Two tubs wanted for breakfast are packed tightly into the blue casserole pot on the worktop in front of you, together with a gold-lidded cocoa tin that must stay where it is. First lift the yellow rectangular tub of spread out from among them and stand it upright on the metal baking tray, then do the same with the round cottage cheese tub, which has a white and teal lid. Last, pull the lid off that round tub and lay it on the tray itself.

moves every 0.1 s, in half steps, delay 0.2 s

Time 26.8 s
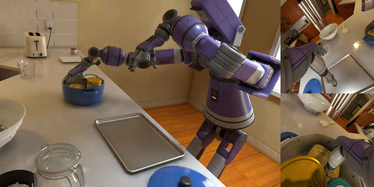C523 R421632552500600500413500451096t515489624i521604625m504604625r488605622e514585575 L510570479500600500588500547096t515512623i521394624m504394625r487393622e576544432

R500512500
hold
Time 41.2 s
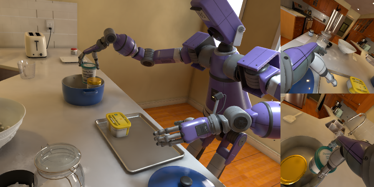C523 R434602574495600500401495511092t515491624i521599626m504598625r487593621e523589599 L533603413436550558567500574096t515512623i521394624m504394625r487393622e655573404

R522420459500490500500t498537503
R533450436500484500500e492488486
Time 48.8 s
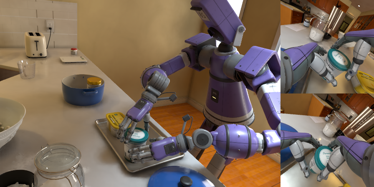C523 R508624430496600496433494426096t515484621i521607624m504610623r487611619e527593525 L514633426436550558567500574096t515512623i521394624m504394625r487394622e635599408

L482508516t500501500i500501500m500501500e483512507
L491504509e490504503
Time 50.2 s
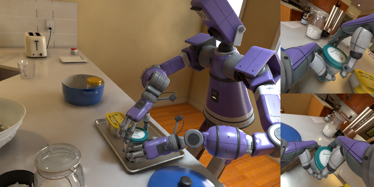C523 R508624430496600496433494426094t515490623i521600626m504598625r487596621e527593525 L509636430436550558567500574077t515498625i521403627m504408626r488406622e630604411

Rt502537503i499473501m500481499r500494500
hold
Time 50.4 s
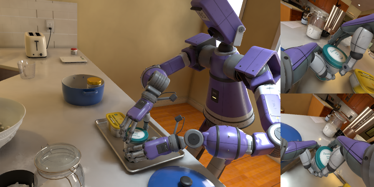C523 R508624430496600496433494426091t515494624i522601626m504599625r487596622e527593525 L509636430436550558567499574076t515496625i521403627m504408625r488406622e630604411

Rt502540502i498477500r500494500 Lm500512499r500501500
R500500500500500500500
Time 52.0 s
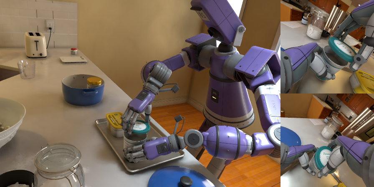C523 R509614432496600496433494426091t516492624i521597625m503598625r487593621e526589524 L509636430436550558567499574075t515496625i520404627m504407625r488407622e630604411

R540504585503500498500e478524565 L501500502t500501500i500499500m500498500r500497500
R543508592t498539502r502495500e481524569 Lt500502500i500499500m500497500r500496500
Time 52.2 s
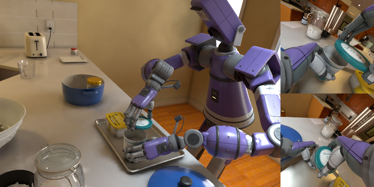C523 R512614438497600496433495426091t516492624i521597625m503598625r487593621e524591528 L509636430436550558567500574079t515498625i520402627m504406625r488407622e630604411

R542518591503500498500e488528568 Lt500511499i501496499m500491500r500490500
R540532582505500496500 Lt500512499i501495499m500490500r500490500
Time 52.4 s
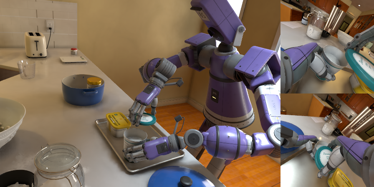C523 R517614448497600497433496426091t516492624i521597625m503598625r487593621e522594535 L509636430436550558567500574081t515499625i520401626m504405625r488405622e630604411

R526556553 Lt500509499i501494498
R511578525 L503500498t500498500i501497499m500503500r500503500
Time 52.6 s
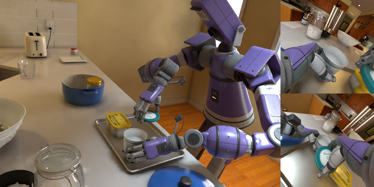C523 R521617458497600497433496426091t516491624i522597625m504598625r488593621e520597543 L509636430436550558567500574092t515505624i520398626m504399626r488398622e630604411

R503586508 L513494488t500489502i500503501m500503500r500507500
R500584503 L525486477t500483503i500507502m500504500r500505500
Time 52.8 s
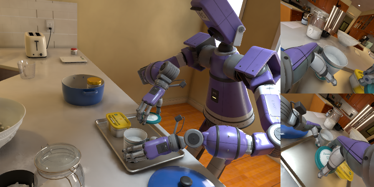C523 R524624462498600498433498426091t516491624i522597625m504598625r488593621e521601549 L509636430436550558567500574096t515511623i521396625m504395626r488394622e630604411

R501570502 L534476472t500491502i500504501m501500500r500499500
R501554502i497477501e509516513 L537466473t500506499i500498499m500497500r500495500
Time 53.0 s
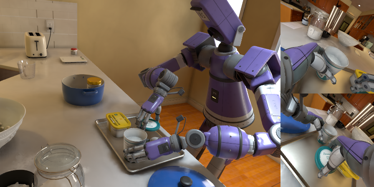C523 R524633463499600499433498426091t516491624i522597625m504598625r488593621e523606552 L511635428436550558567500574090t515503625i521398626m504399626r488400622e631603410

R500540500 L538446474t500516497i500493498m500495500r500494500
R500528500 L537430480t500513497
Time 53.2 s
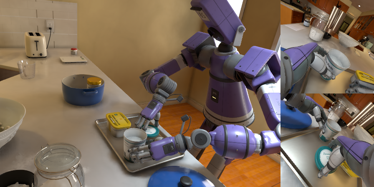C523 R524640463499600499433498426091t516491624i522597625m504598625r488593621e525609554 L515632425436550558567500574081t515496627i521401626m504399626r488399622e635600409

R500522500 L534420482
R500518500 L529414486
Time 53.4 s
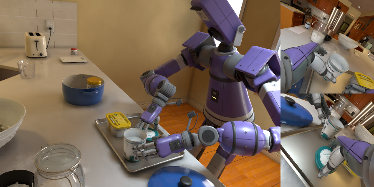C523 R524644463499600499433498426091t516491624i521597625m504598625r488593621e526610555 L519625423435550558567500575096t515507624i521396625m504395626r488395622e639594407

R500510500 L525426489
L518444491e518458494
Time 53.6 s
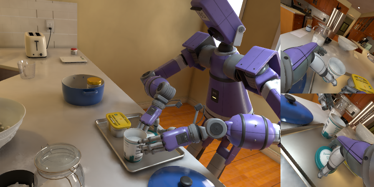C523 R524646463499600499433498426091t516491624i521597625m504598625r488593621e526611555 L523616421436550558567500575096t515511623i521395624m504395626r488394622e644588405

Rt498538503 L509470496
hold
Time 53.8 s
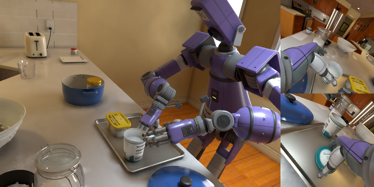C523 R524647463499600499433498426091t516491624i521597625m504598625r488593621e527612556 L525609420436550558567500575096t515511623i521395624m504394626r488394622e647582404

hold
hold
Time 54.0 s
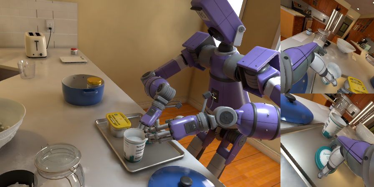C523 R524647463499600499433498426091t515491624i521597625m504597625r488593621e527612556 L526606419436550558567500574096t515511623i521395624m504394626r488394622e648579403

Rt499529504i498483502m501488500r501496500
Rt500509502i499494501m501496500r500499500
Rt500499500i500501500m500501500r500501500
Ri500501500m500501500r500502500
Rt500499499i500502500m500502500r500502500
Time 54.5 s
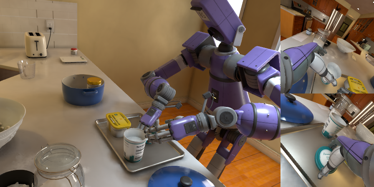C523 R524647463499600499433498426093t515489623i521598625m504598625r488593621e527612556 L526606419436550558567500574096t515511623i521395624m504394626r488394622e648579403

Rt500499499i500502500m500502500r500503500
Rt500494496i500504499m500507500r500507500
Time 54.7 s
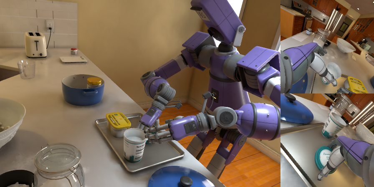C523 R524647463499600499433498426096t515487623i521599625m503599625r487594621e527612556 L526606419436550558567500574096t515511623i521395624m504394626r488394622e648579403

Rt500493496i500509497m500511498r500509500
Rt500496498m500508498r500511498
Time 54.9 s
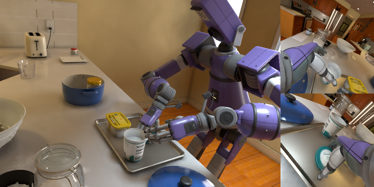C523 R524647463499600499433498426096t515487622i521601625m503600625r487595621e527612556 L526606419436550558567500574096t515511623i521395624m504394626r488394622e648579403

Rt501500501r500509498
Rt501503502
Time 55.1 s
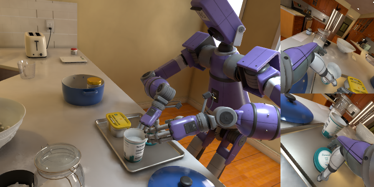C523 R524647463499600499433498426096t515482620i521605624m503606624r487601621e527612556 L526606419436550558567500574096t515511623i521395624m504394626r488394622e648579403

Rt500503501
R500498500t499503502i500498502m501498502r500499501
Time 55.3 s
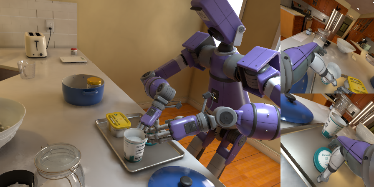C523 R524647463499600499433498426096t515482620i521609622m503610623r487608620e527612556 L526606419436550558567500574096t515511623i521395624m504394626r488394622e648579403

R500484500t499507503i500492503m501492502r500493502
R500464500t500503501i500498501m500499500r500495502
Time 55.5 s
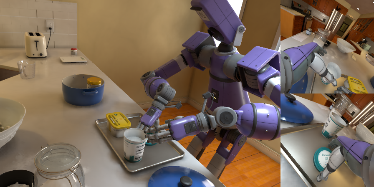C523 R524647463499600499433498426096t516484621i521609622m503610623r487610619e527612556 L526606419436550558567500574096t515511623i521395624m504394626r488394622e648579403

R500444500t500514503i500493502m500496500
R501428502t500498499i500503499m500503500r500503500
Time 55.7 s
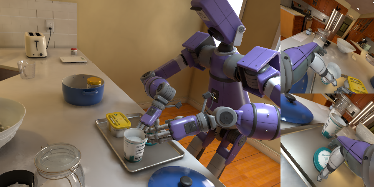C523 R524646463499600499433498426096t515486622i521606624m504607625r487608621e526611555 L526606419436550558567500574096t515511623i521395624m504394626r488394622e648579403

R504418505t500493498i500505498m500504499r500505498e479462485
R504410509e477458485
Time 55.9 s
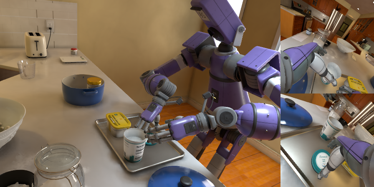C523 R524640463498600499433498426096t515491624i521604624m504606624r487605622e525609554 L526606419436550558567500574096t515511623i521395624m504394626r488394622e648579403

R507410512e479460485
R509420516e483464487
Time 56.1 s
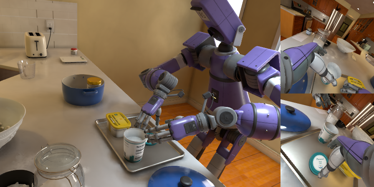C523 R524631464499600499433498426096t515489623i521606624m504608624r487608621e523606553 L526606419436550558567500574096t515511623i521395624m504394626r488394622e648579403

R508432514 L500498500
R505448511
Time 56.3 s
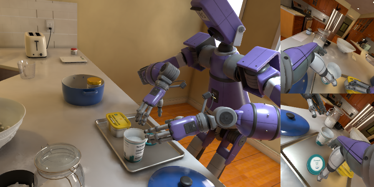C523 R525621465498600499433498426096t515485622i521609622m504610623r487610620e521601551 L526606419436550558567500574096t515511623i521395624m504394626r488394622e648579403

R502474506
hold
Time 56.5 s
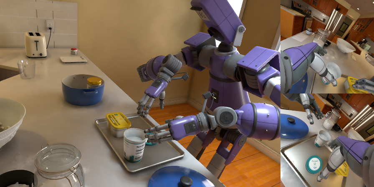C523 R526613467498600499433498426096t515484621i521609622m504610623r487610620e519598550 L526606419436550558567500574096t515511623i521395624m504394626r488394622e648579403

hold
hold
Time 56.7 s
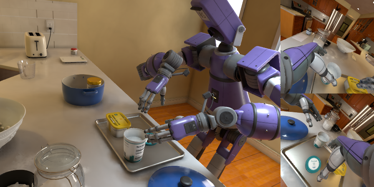C523 R526610468499600499433498426096t515484621i521609622m504610623r487610620e519596550 L526606419436550558567500574096t515511623i521395624m504394626r488394622e648579403

hold
hold
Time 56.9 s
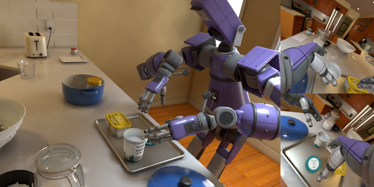C523 R526610468499600499433498426096t515484621i521609622m504610623r487610620e519596550 L526606419436550558567500574096t515511623i521395624m504394626r488394622e648579403

hold
hold
